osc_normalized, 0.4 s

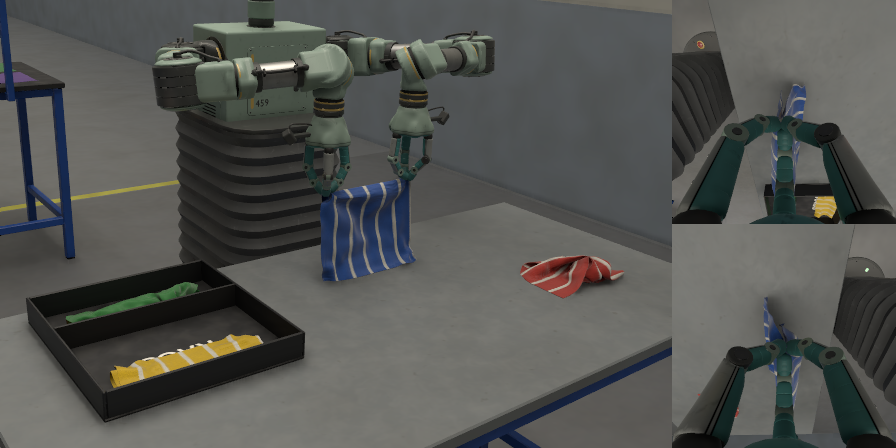R 476 -113 184, 0 0 -100, -86 51 0, 2, tips 0 -5 146, 6 7 146, -10 6 143. L 475 102 184, 0 0 -100, 87 50 0, 0, tips 0 4 146, 6 -8 146, -8 -3 142. Base. Camera 1700 -983 655, -76 56 -34, 58 81 4

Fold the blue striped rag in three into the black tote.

[0.099, 0.030, 0.241, 0.000, 0.000, 0.000, 0.68, 0.000, 0.000, 0.000, 0.000, 0.000, 0.000, 0.000, 0.000, 0.000, 0.084, 0.026, 0.243, 0.000, 0.000, 0.000, 0.67, 0.000, 0.000, 0.000, 0.000, 0.000, 0.000, 0.000, 0.000, 0.000, 0.000, 0.000, 0.000]
